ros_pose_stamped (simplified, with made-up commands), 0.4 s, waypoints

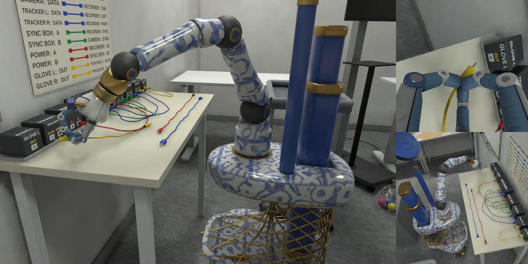R 554 422 868, 62 20 -76, 62 -72 32, 1, tips 0 -9 133, 6 3 130, -8 6 133. Base. Camera 74 1070 1156, 18 -92 -35, -98 -19 1
pose: {position: {x: 0.5537, y: 0.4220, z: 0.8677}, orientation: {x: 0.860, y: 0.373, z: 0.346, w: 0.035}}
gripper: {position: 0.0011}
thumb: {thumb_x: 0.0000, thumb_y: -0.0094, thumb_z: 0.1326}
index: {index_x: 0.0055, index_y: 0.0031, index_z: 0.1297}
middle: {middle_x: -0.0079, middle_y: 0.0061, middle_z: 0.1329}
base: {forward: 0.0000, left: 0.0000, turn_left: 0.000}

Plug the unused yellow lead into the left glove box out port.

pose: {position: {x: 0.5901, y: 0.4241, z: 0.8408}, orientation: {x: 0.905, y: 0.217, z: 0.352, w: 0.104}}
gripper: {position: 0.0000}
thumb: {thumb_x: 0.0000, thumb_y: -0.0039, thumb_z: 0.1291}
index: {index_x: 0.0020, index_y: 0.0016, index_z: 0.1283}
middle: {middle_x: -0.0004, middle_y: 0.0001, middle_z: 0.1274}
base: {forward: 0.0001, left: 0.0000, turn_left: 0.000}
